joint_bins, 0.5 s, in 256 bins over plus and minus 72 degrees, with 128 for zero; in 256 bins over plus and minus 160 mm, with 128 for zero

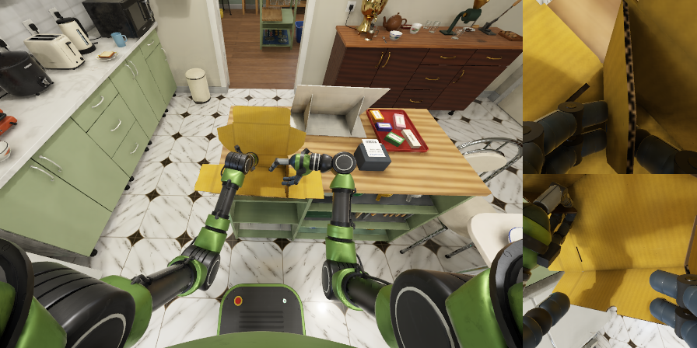R joints 6 9 110 77 -86 124, 536 -69 134, 13 64 -75, -26 -71 -65, 59, tips 0 -39 145, 12 38 147, -12 37 147. L joints -17 15 95 5 -62 134, 652 89 23, 37 28 -88, 61 -79 0, 0, tips 0 6 144, 12 -8 145, -12 -7 144. Torso joints 590. Base. Head 0 54. Camera 100 0 746, 58 0 -81, 0 -100 0

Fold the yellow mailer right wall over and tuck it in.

170 97 141 157 128 104 120 128 128 128 128 128 128 128 128 128 128 128 128 128 128 128 0 128 128 128 128 128 128 128 128 128 128 128 128 128 128 128
